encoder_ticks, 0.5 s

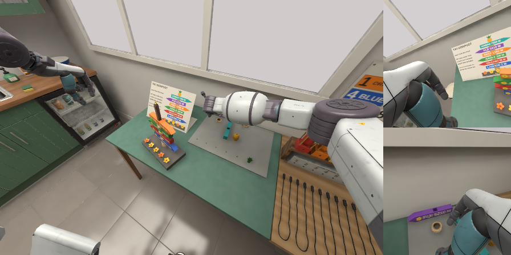R joints 93 18 -105 81 38 -76 143, 854 9 170, 38 26 -89, 57 -82 0, 34, tips 21 20 153, 21 96 155, 9 55 93. L joints 101 100 -78 120 77 -68 33, 509 567 446, 1 0 -100, -98 -17 -1, 26, tips 22 -26 153, 22 -90 155, 9 -54 92. Torso joints 548. Base. Head 12 46. Camera 135 17 749, 68 15 -71, 22 -98 0
3105,2256,854,2972,2476,1184,3675,34,21,20,153,21,96,155,9,55,93,3196,3189,1161,3418,2918,1279,2423,26,22,-26,153,22,-90,155,9,-54,92,548,0,0,2048,2190,2567

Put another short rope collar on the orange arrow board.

3032,2216,842,2769,2453,1279,3674,34,21,21,154,22,96,155,9,55,92,3194,3189,1159,3418,2918,1280,2423,26,23,-26,153,22,-90,155,9,-54,92,549,0,0,2048,2189,2566
